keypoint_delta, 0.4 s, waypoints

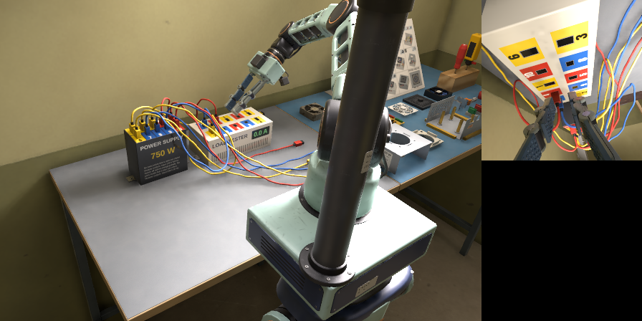R 3 575 1167, -62 67 -41, 55 0 -83, 26. Base. Camera 717, 2 55 83, 100 -4 0

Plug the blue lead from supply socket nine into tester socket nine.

R538467448577564544574560542 B500500500
